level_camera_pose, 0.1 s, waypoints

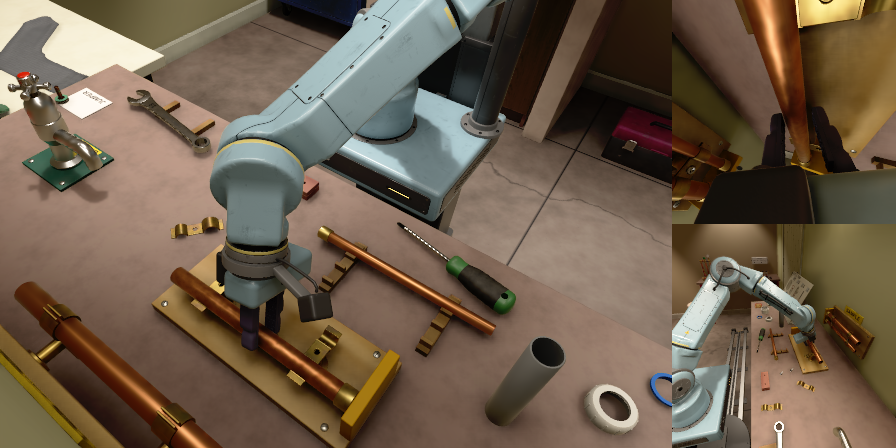R -78 471 250, -7 90 -43, 53 40 74, 28. Camera 530, 2 75 66, 100 -3 0
R480618312493590457553540574028

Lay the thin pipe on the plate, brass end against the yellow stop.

R493612322492590456554540574025
